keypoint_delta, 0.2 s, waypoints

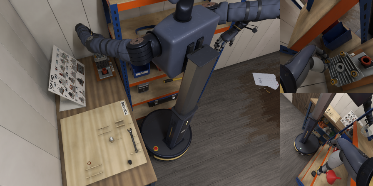R 569 893 964, 0 100 0, -88 0 -47, 96, tips 15 -12 123, 21 106 124, 4 106 125, -13 107 122, -28 104 102. L -332 948 1060, -1 100 0, -93 -1 -37, 3, tips 15 -36 124, 24 -54 126, 6 -54 125, -10 -43 56, -22 -42 51. Base. Camera 1135, -3 83 55, 100 4 0

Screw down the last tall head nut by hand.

R500500500t500500500i500500500m500500500r500500500 L501499501505500501496500498t500501500i499500500m500499500r500500500l501501501 B500500500
